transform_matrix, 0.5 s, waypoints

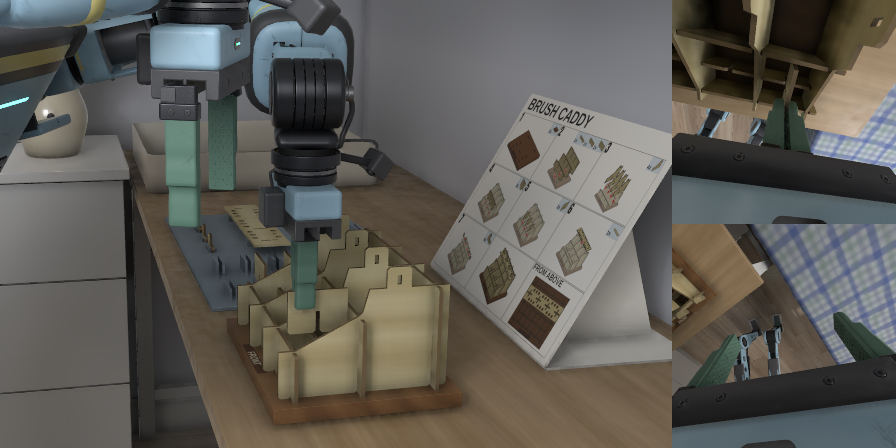R 462 -276 1042, 0 1 -100, 1 -100 -1, 110. L 496 3 873, -1 0 -100, 37 -93 0, 3. Base. Camera 637 -994 1200, -10 96 -24, 99 11 2
right matrix: 1.000 0.009 -0.005 0.462 0.009 -1.000 0.006 -0.276 -0.005 -0.006 -1.000 1.042; gripper: 0.110
left matrix: 0.928 0.373 -0.006 0.496 0.373 -0.928 0.001 0.003 -0.005 -0.003 -1.000 0.873; gripper: 0.003
base: 0.000 0.000 0.000

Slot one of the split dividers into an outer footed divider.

right matrix: 1.000 0.010 -0.005 0.462 0.010 -1.000 0.006 -0.276 -0.005 -0.006 -1.000 1.042
left matrix: 0.928 0.373 -0.004 0.495 0.373 -0.928 0.000 0.002 -0.004 -0.002 -1.000 0.822; gripper: 0.000
